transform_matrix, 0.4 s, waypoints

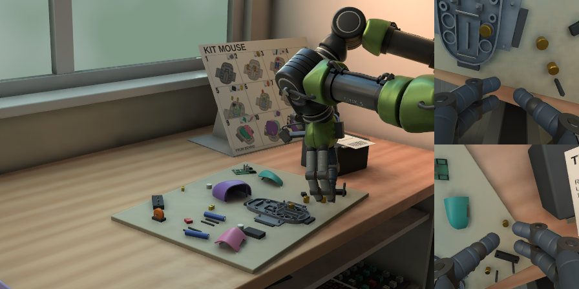R 454 -64 116, 0 -1 -100, -46 -89 0, 14, tips 0 -16 145, 12 15 146, -12 15 146. L 333 90 53, -23 8 -97, 12 -99 -11, 14, tips 0 16 146, 12 -15 147, -12 -15 147. Base. Camera -137 1069 457, 58 -77 -29, -79 -61 3
right matrix: 0.889 -0.458 0.004 0.454 -0.458 -0.889 -0.006 -0.064 0.006 0.004 -1.000 0.116; gripper: 0.014; thumb: 0.000 -0.016 0.145; index: 0.012 0.015 0.146; middle: -0.012 0.015 0.146
left matrix: 0.967 0.117 -0.228 0.333 0.139 -0.987 0.082 0.090 -0.215 -0.111 -0.970 0.053; gripper: 0.014; thumb: 0.000 0.016 0.146; index: 0.012 -0.015 0.147; middle: -0.012 -0.015 0.147
base: 0.000 0.000 0.000

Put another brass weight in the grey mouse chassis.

right matrix: 0.995 -0.098 0.001 0.422 -0.098 -0.993 -0.062 -0.029 0.007 0.062 -0.998 0.143; thumb: 0.000 -0.017 0.145
left matrix: 0.972 0.136 -0.190 0.335 0.151 -0.986 0.067 0.159 -0.178 -0.094 -0.980 0.091
